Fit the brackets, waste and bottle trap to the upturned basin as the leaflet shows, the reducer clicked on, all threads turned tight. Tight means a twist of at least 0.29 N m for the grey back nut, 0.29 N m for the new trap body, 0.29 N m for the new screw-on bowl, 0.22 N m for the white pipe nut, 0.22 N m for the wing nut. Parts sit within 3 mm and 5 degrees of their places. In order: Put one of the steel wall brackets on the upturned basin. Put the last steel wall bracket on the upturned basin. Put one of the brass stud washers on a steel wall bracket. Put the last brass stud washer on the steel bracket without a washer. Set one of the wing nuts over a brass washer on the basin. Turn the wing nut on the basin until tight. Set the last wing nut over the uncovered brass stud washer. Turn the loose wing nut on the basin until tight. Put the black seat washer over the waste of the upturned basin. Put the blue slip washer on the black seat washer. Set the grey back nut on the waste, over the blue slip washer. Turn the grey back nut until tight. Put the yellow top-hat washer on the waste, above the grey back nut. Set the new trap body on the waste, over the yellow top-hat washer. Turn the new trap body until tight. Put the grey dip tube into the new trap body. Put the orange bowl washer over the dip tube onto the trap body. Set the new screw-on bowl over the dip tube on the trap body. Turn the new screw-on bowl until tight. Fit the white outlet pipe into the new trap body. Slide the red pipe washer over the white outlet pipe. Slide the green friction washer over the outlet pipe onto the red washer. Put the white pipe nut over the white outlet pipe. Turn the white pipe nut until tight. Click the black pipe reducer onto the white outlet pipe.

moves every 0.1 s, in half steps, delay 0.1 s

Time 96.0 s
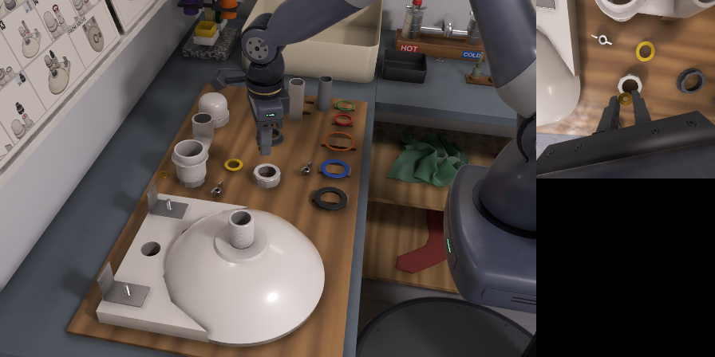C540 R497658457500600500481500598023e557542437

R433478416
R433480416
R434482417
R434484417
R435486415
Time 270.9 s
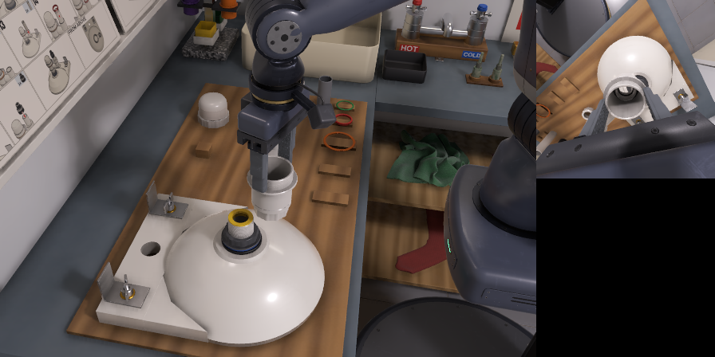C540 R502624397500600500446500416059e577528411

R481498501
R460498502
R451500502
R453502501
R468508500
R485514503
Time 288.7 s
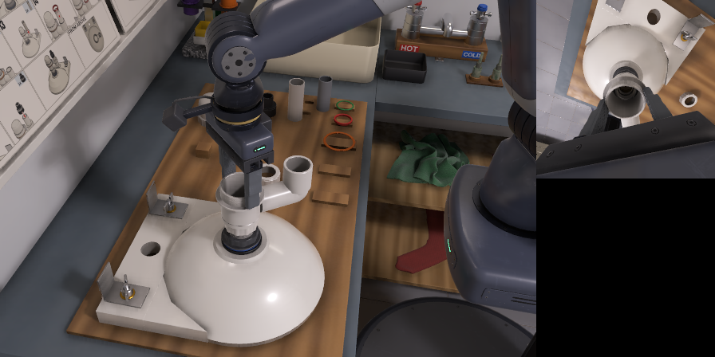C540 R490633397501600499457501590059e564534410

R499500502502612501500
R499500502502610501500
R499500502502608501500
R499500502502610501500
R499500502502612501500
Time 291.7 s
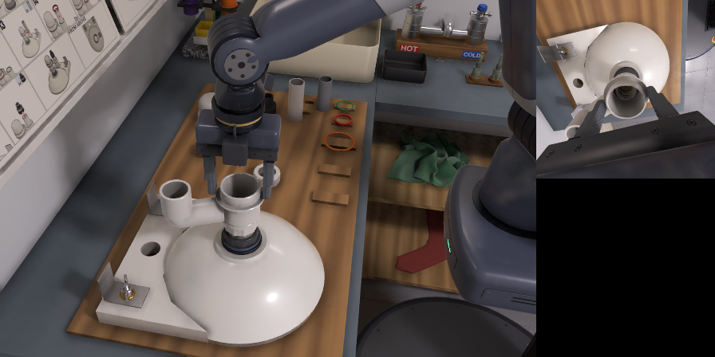C540 R490633397499600500600501499070e564534409

R502498501498396499500
R502498501498398499500
R503498502500398500500
R502498501500398500500
R502498501500398500500
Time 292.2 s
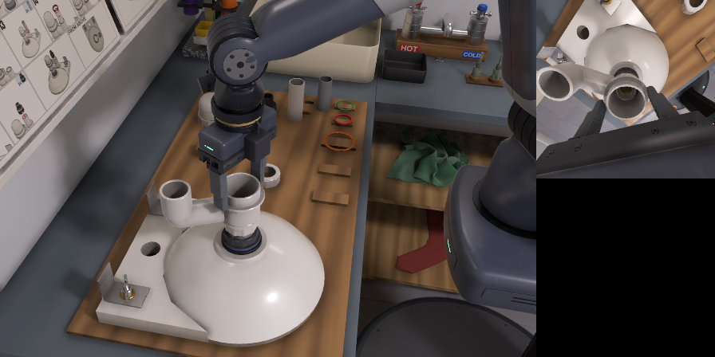C540 R490633397500600500557500582070e564534409

R502500501500396500500
R502500501500396500500
R502498501500396500500
R501498503500398500500
R501498503500398500500
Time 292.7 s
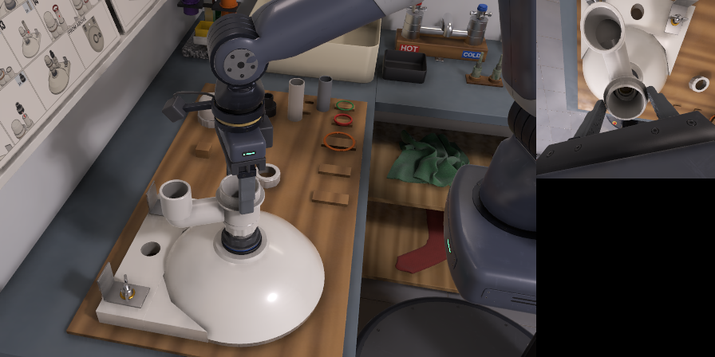C540 R490633397500600500464500593070e564534409

R502498501500398500500
R502498501500398500500
R503498502502396501500
R503500502502398501500
R502500501500396500500
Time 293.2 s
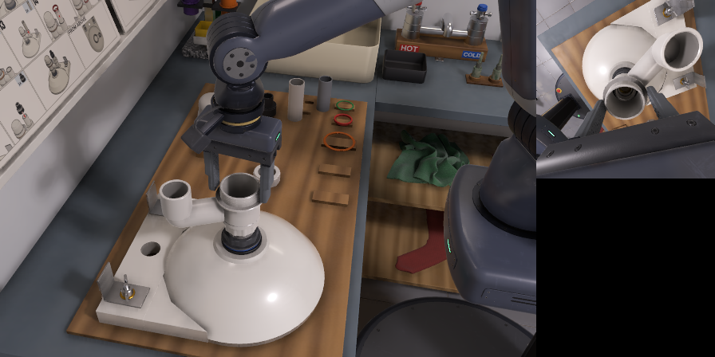C540 R490633398500600500401500515070e564534410

R502498501501418498500
R502498501500462500500
hold
R502498501500500500500
R502498501500500500480
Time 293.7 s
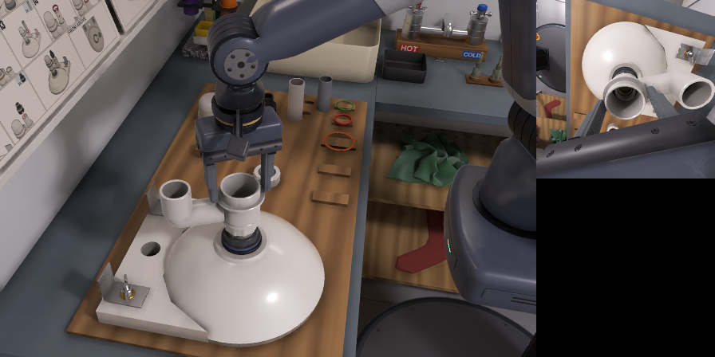C540 R490633397500600500405500469070e564534409

hold
hold
hold
hold
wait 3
R501498503500546500500
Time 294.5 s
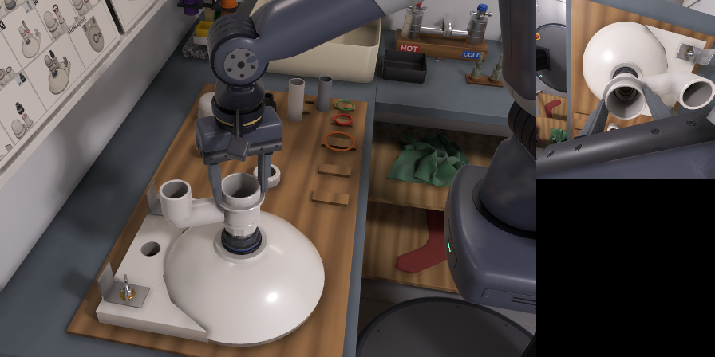C540 R490633397500600500405500469060e564534409

R501498503500592500500
R501498503500606500500
R502498501499608502500
R502498501499608502500
R502498501501606503500
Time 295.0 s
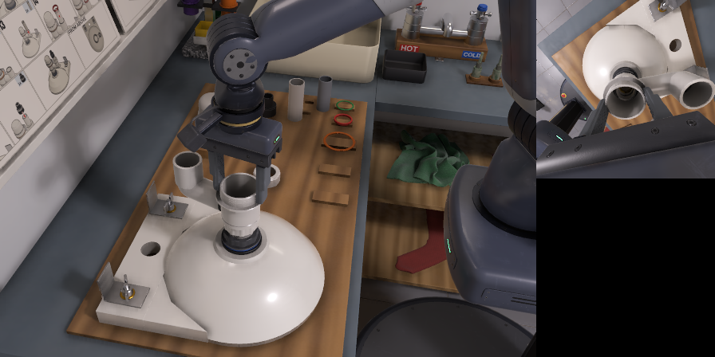C540 R490633397500600500420500560060e564534409

R502498501501606503500
R502498501501604503500
R502498501502590501500
R502498501502570501500
R502498501502548501500
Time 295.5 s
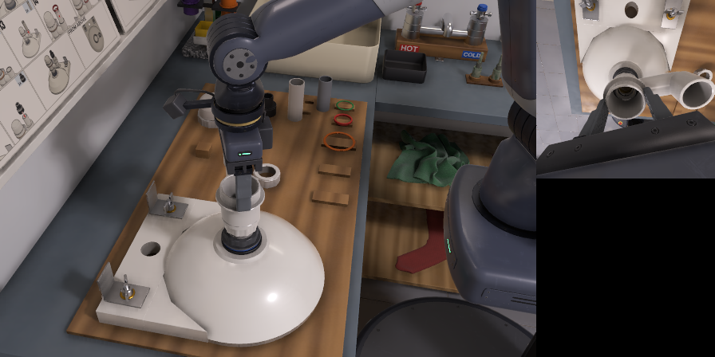C540 R490633397500600500489500599060e564534410

R502498501502532501500
hold
R502498501502512501500
hold
hold
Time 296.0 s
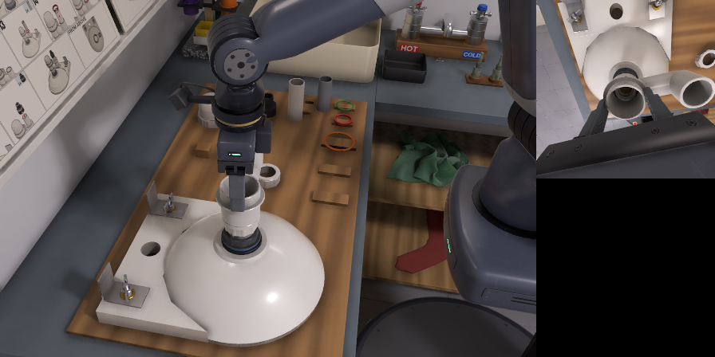C540 R490633397500600500506500600060e564534409

R502498501500506500510
hold
hold
hold
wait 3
R502500501500502500500
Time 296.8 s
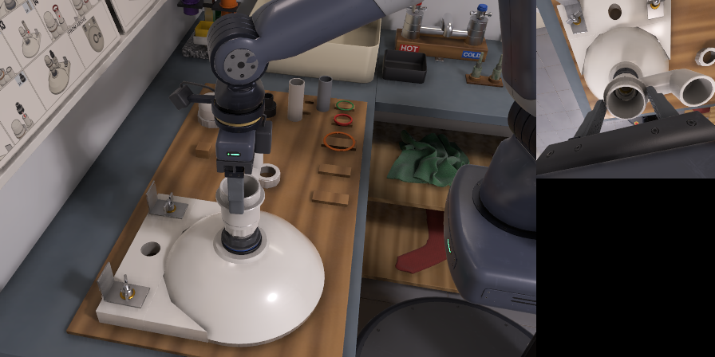C540 R490633397500600500508500600070e564534409

hold
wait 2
R502476504
R505456507
R510446522
R517452539
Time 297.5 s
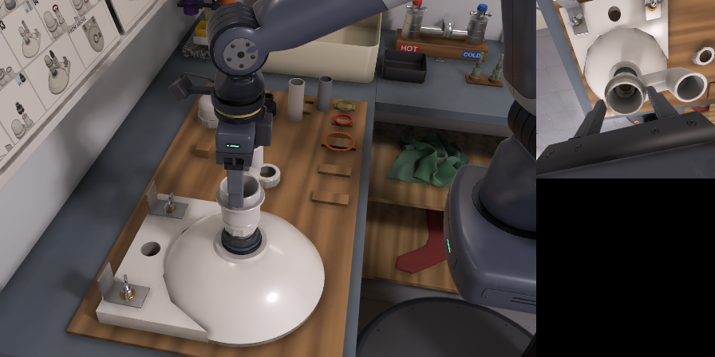C540 R490628398500600500509500600070e566533410

R525460565
R534472586
R539484598
R539494598
R539502598
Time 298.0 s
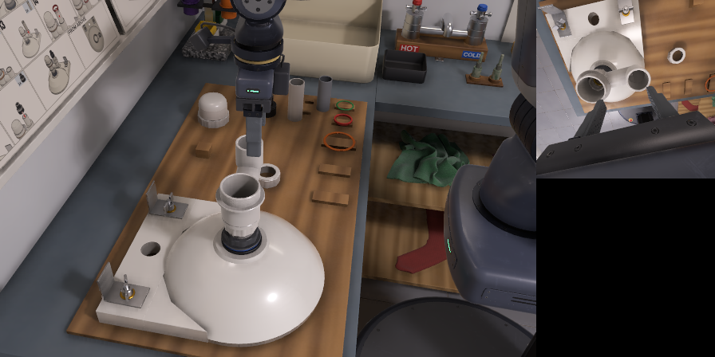C540 R497619416500600500509500600070e576528417

R539506598
R539508598501502498500
R537510597501502498478
R537514597
R537518597
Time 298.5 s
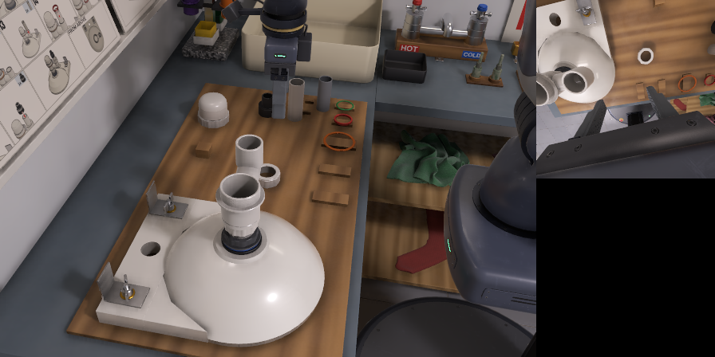C540 R506621443500600499510501600067e581526425

R539520598
R538520595
R538522595
R535524593
R536524594
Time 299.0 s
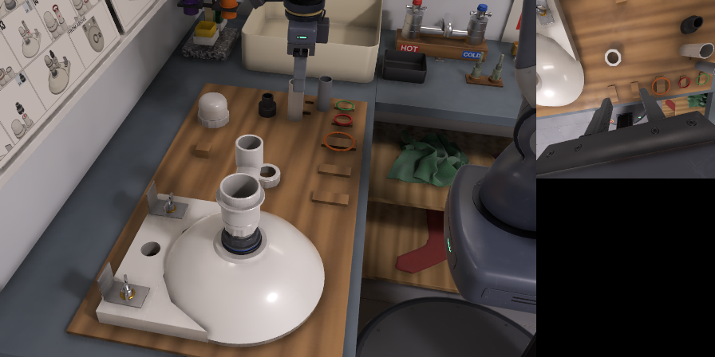C540 R516627470500600499510501600048e581528434

R536526594
R535528593
R536530594
R536530594
R537534592
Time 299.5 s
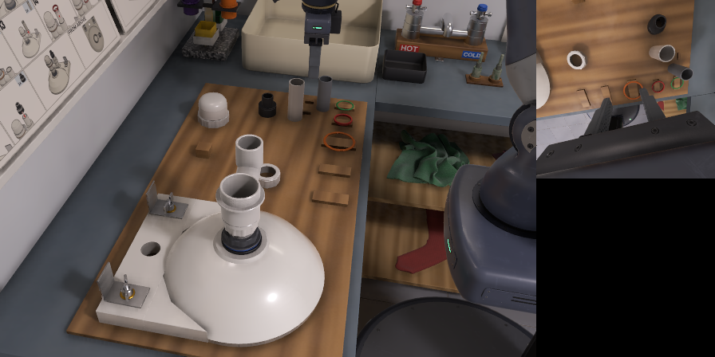C540 R525634496500600499510501600048e579532447

R535536589
R533538588502502501500
R532542585
R531546580
R525544562
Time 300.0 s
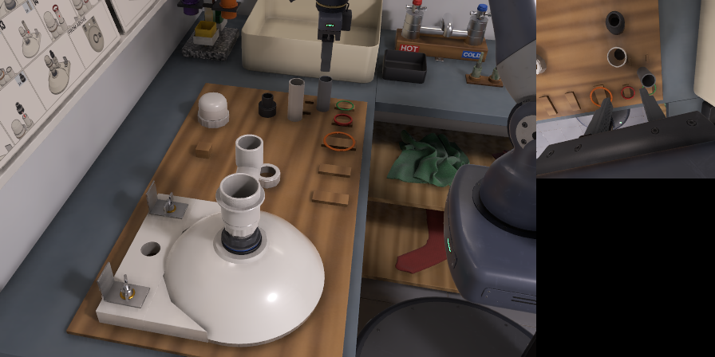C540 R535646523500600500511500599048e577543466

R517542544
R509538521
R503532506
R501518498
hold
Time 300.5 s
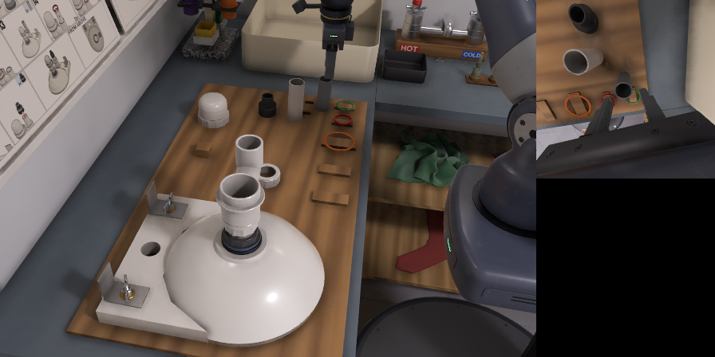C540 R538656531500600500511500599048e576549473

R501498498
hold
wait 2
R499498497
R500498496
hold
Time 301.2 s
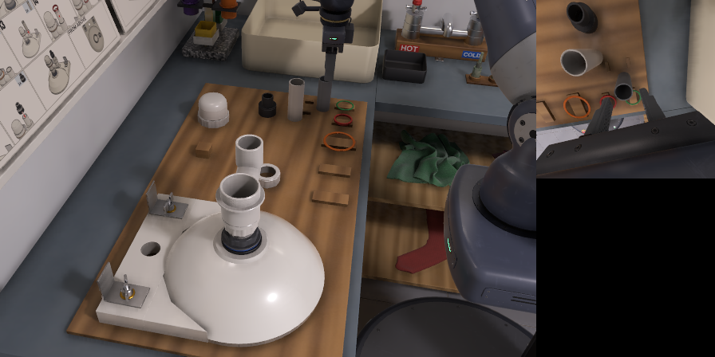C540 R538657531500600500511500599048e576549473

R501500498
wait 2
R496514500
R490530501
R491538500
R497534498
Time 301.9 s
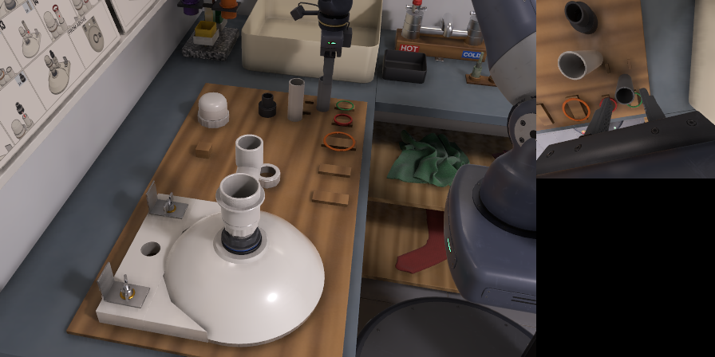C540 R536661531500600500511500599048e573552475

R501522498
R503510499500500500500
hold
hold
R500498500500500500480
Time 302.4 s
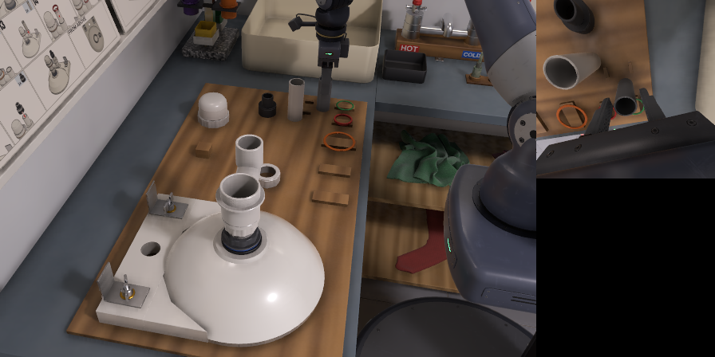C540 R536666531500600500511500599048e573554476

hold
hold
hold
hold
hold
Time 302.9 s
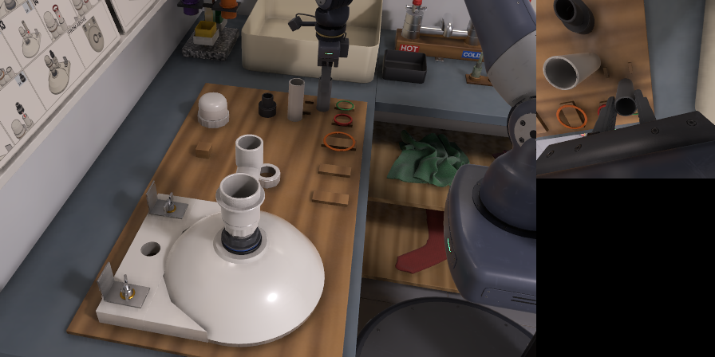C540 R536666531500600500510500599031e573554476

R501498498500500500496
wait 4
R501476498
R502448497
R497422489
R490408476
R483404461
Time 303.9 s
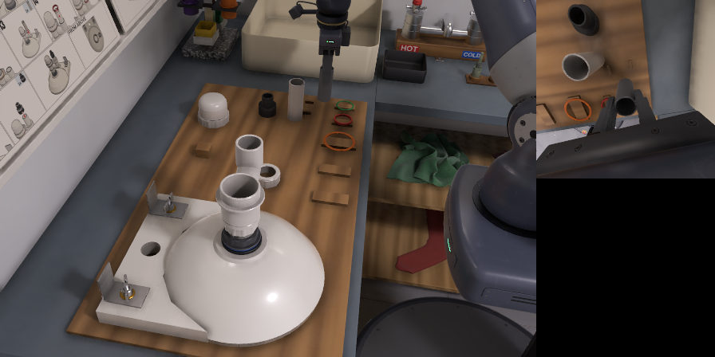C540 R535653530500600500511500599031e576546469

R478412446
R473422434
R470428428
R468436422
R465442416
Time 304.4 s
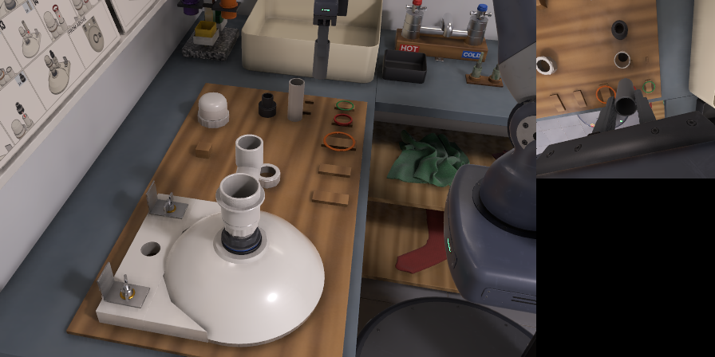C540 R529633515500600500510500599031e578537457

R463448415
R463450412
R462454409
R462460409
R460464408
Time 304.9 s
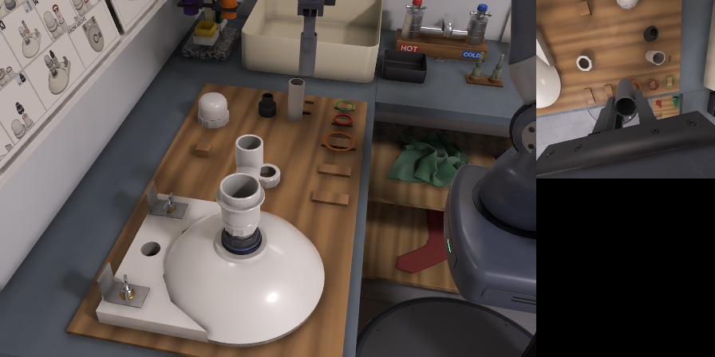C540 R518618489500600500510500599031e581529439

R460466408
R460468408
R459470406
R459472406
R461476407
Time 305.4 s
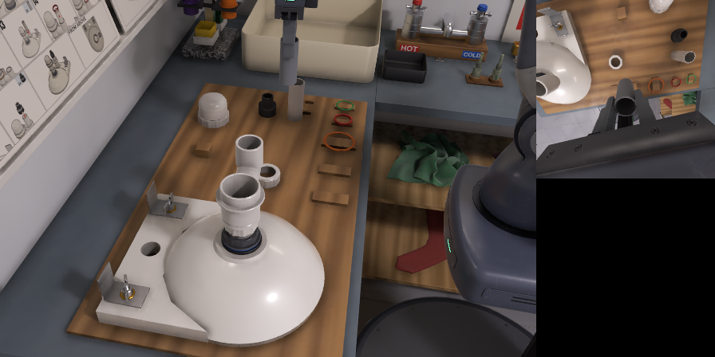C540 R507609463500600500510500599031e582527429

R459478406
R459480406
R459484406
R459486403
R457490402
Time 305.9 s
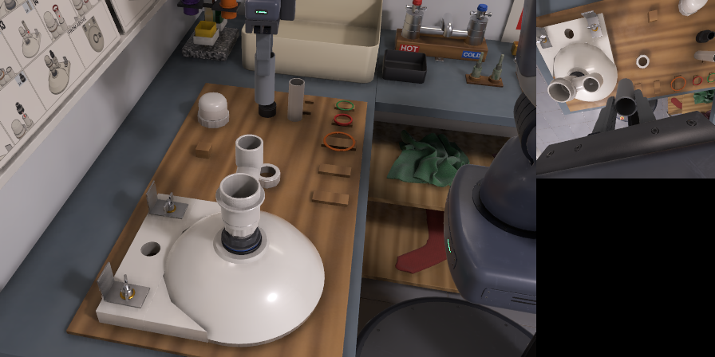C540 R497604439500600500510500599031e579527423

R459494403
R462502409
R463508415
R472516436
R482524455
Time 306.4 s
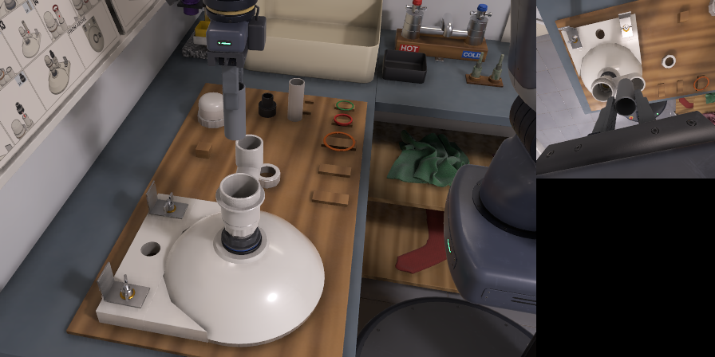C540 R487604413501600500510500599031e570531416

R492528477
R498530495
R502518501
hold
hold
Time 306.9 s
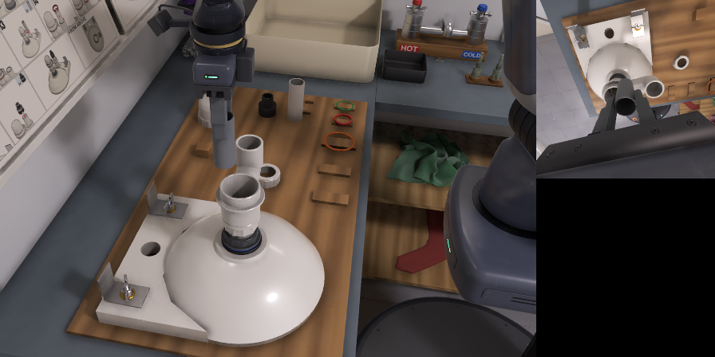C540 R484611407501600500510500599031e566533414

hold
hold
hold
R502498504
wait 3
R512498486
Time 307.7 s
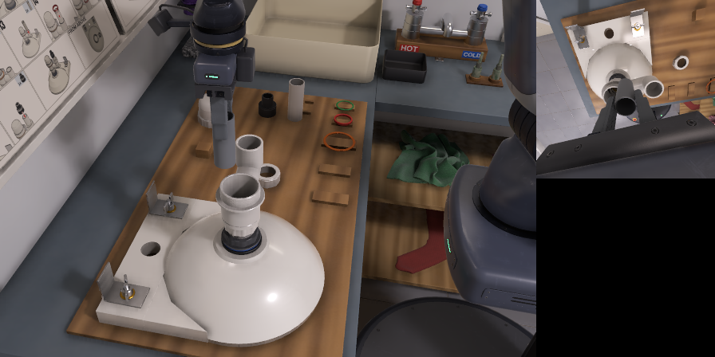C540 R484611407500600500510500599031e566533414

R521498471
R525498464
R525502464
R520510472
R512522484
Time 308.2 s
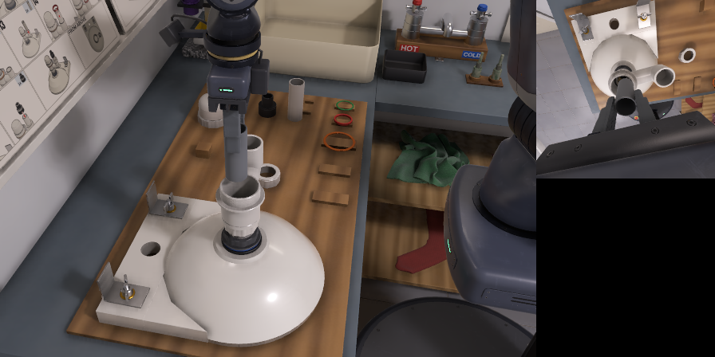C540 R490612398500600500510500599031e571530411

R506534494
R503544499
R502542501
R502534501
R502522501
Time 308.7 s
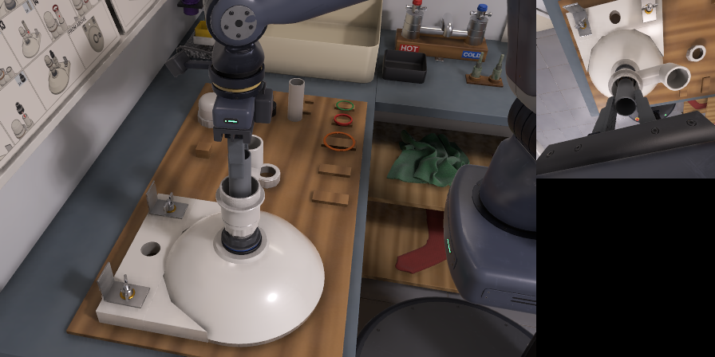C540 R490621397501600500510500599031e568532410

R502514501
R502510501
R502510501
hold
hold
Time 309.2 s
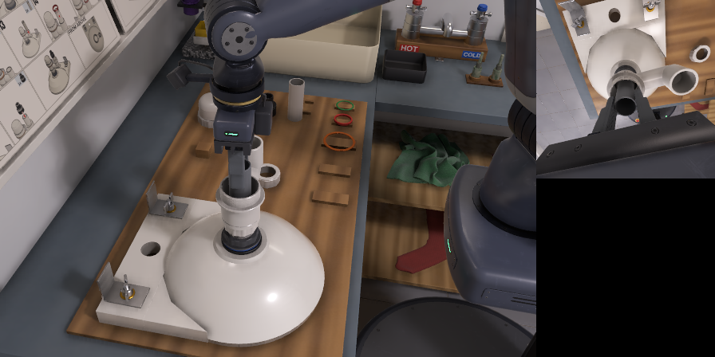C540 R490626397500600500510500599031e567533410

hold
R503508502
R503518502
R502514501
hold
hold
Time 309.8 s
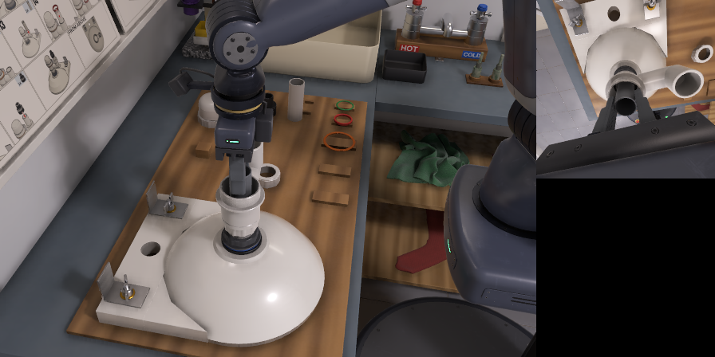C540 R490628397500600500510500599031e566533410

R502498501502500501511
hold
hold
hold
hold
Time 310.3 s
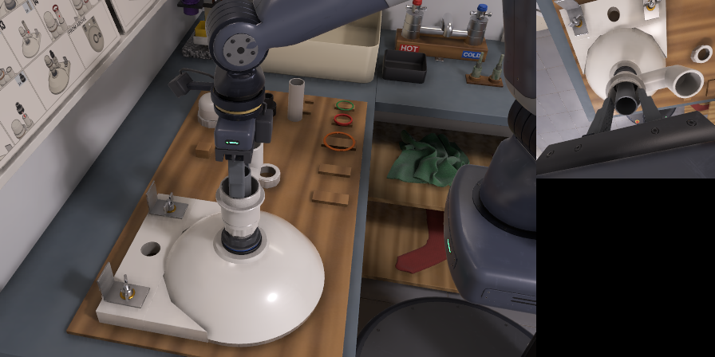C540 R490628397500600501510499599042e566533410

hold
R502474501
R502450504
R507440511
R513444521
R525454542
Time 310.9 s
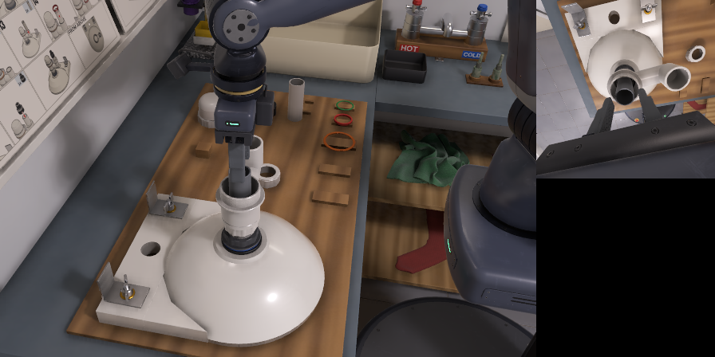C540 R491618399500600501510499599042e571530411

R540472564
R549494580
R553510590
R553520592
R554526591
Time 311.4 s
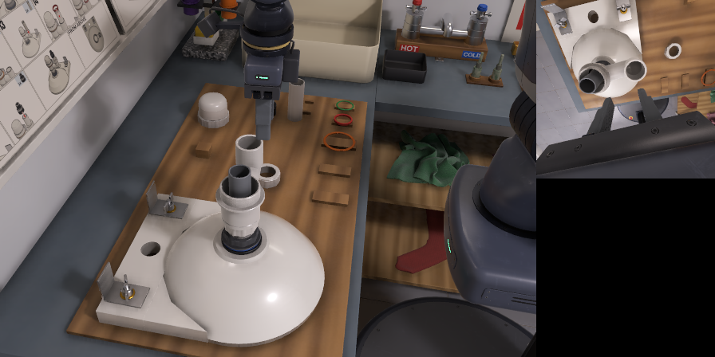C540 R500615416500600500510500599042e580526417

R554532588
R552536587500500500540
R552540587500500500540
R553544585501500498537
R551546584
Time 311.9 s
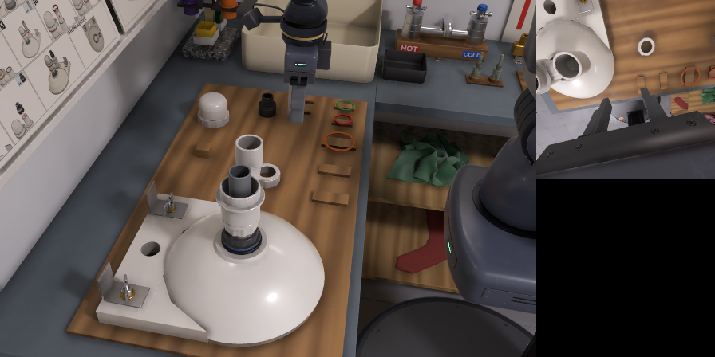C540 R514624440499600500510500599056e587524423

R548548582
R549550580
R549552580
R547554579
R547558579
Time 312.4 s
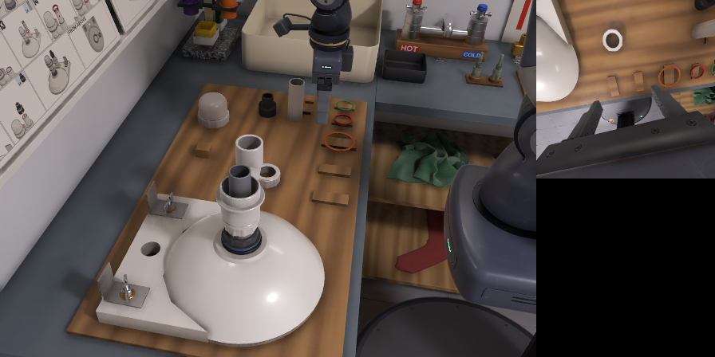C540 R527637463500600500510500599084e585526431

R546560577
R544562573
R540566571
R539570566
R532572553
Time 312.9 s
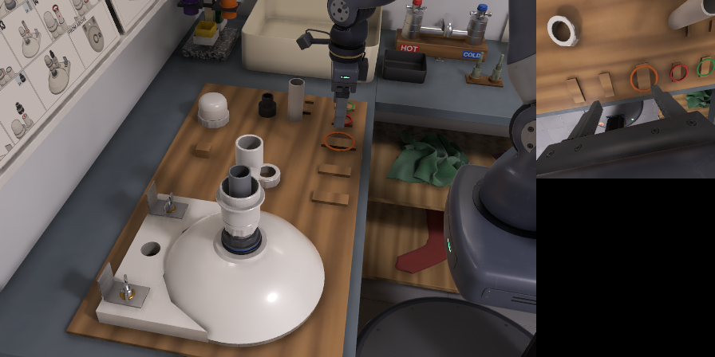C540 R539655484500600500510500599084e579532447

R522568538
R511556520
R503542506
R500522500
hold
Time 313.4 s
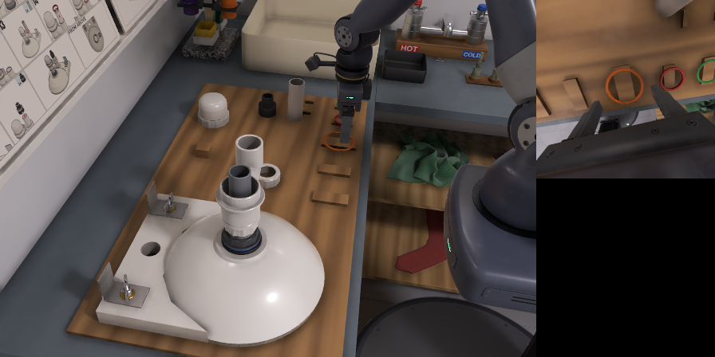C540 R544671493500600500511500599084e574541460

hold
hold
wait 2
R499500497
hold
hold
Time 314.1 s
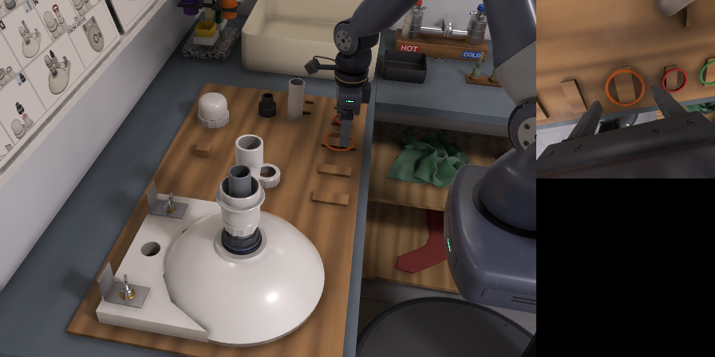C540 R544672493500600500511500599084e573541460

hold
R496510502
R491524504
R494530503
R499526502499500502500
R500516500
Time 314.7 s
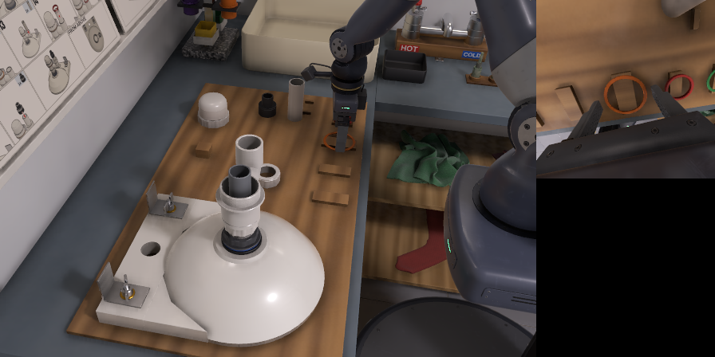C540 R542678494500600500511500599084e570545463

R501508498500500500500
hold
hold
R500498500500500500485
hold
hold
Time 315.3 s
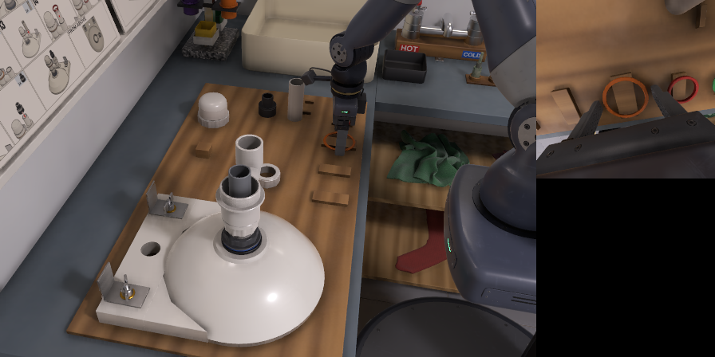C540 R542679494500600500511500599078e569546464

hold
hold
hold
R501476498
R498450495
R493430480
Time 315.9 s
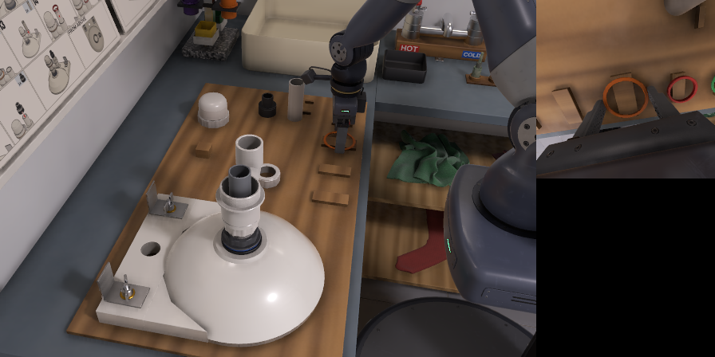C540 R542676493500600500511500599072e572542461

R483418465
R474416448
R467424440
R462428433
R462434430
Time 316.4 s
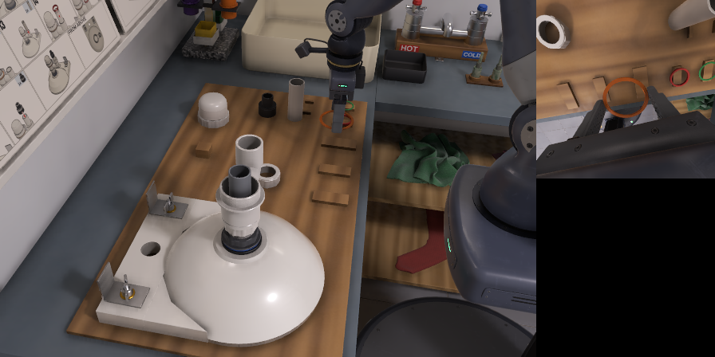C540 R535654481500600500510500599072e579531443

R459440426
R458442423
R457444422
R456444420
R456448420
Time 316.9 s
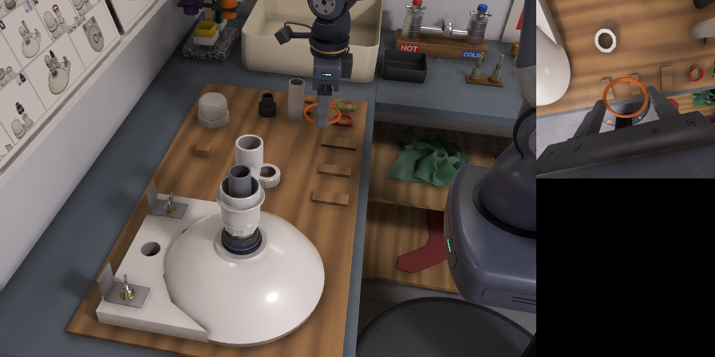C540 R524638460500600500510500599072e584526430

R456450420
R452452418
R452456418
R454458419
R454460419
